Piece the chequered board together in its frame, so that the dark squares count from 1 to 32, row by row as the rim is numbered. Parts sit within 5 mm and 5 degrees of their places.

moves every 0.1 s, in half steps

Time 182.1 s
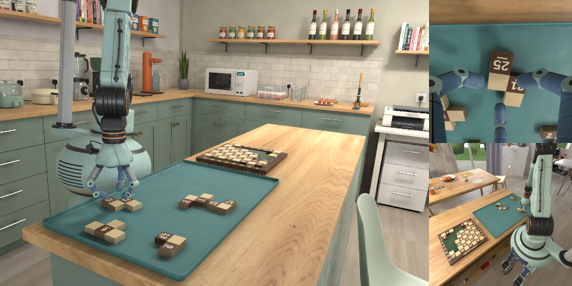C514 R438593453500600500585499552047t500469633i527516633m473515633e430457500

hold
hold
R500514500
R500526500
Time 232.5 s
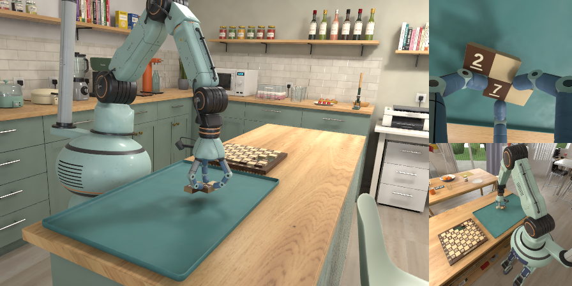C514 R500591474500600500580500560036t500473633i523513633m478512633e462462518

R557484605500590500500
R559488609502594498500
R559492607502594498500
R559494607502596498500
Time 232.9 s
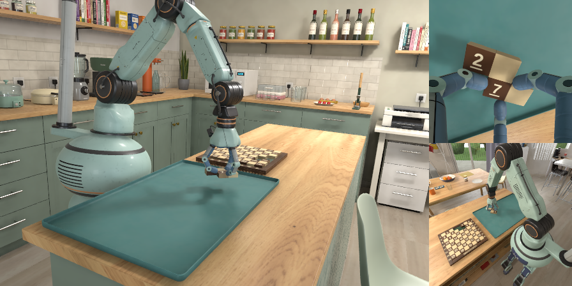C514 R512588497500600499600500496036t500473633i523513633m478512633e466459533

R561494611502598498500
R561494611502596498500
R561496609504594498500
R561498609504596498500i494496497m506499497
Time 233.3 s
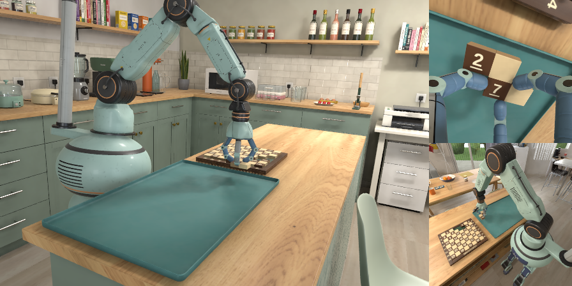C514 R525587522500600499572499431036t500473633i523513633m478512633e471460546

R559500607502596498500
R561500609502596498500
R561502609502596498500
R559504607502594500500
